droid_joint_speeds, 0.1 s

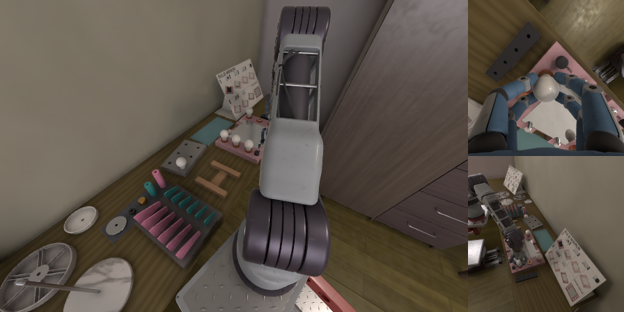R joints 57 53 70 0 58 158, 694 -585 82, 0 0 -100, -82 57 0, 24, tips 18 -20 146, 18 20 146, -18 20 146, -18 -20 146. Torso joints 318. Base. Camera 296 132 571, 49 -50 -72, -71 -70 0

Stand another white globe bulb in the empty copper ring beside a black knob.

[0.00, 0.00, 0.00, -0.02, 0.00, 0.23, 0.92, 0.000, 0.000, 0.000, 0.000, 0.000, 0.000, 0.000, 0.000, 0.000, 0.000, 0.000, 0.000, 0.000, 0.000, 0.000, 0.00]
